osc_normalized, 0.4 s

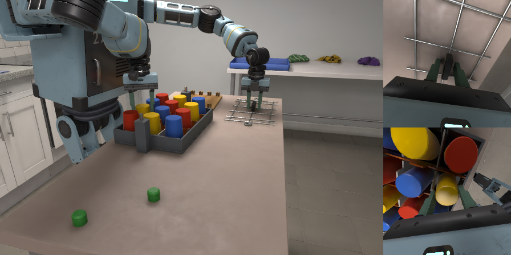R 258 -80 85, 0 0 -100, -82 -58 0, 53. L 550 312 21, 0 0 -100, 99 14 0, 33. Base. Camera 817 -834 386, -41 83 -37, 90 44 -1

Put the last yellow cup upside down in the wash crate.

[-0.001, 0.003, -0.002, 0.000, 0.000, 0.000, -0.23, -0.003, -0.004, 0.001, 0.000, 0.000, 0.000, 0.95, 0.000, 0.000, 0.000]
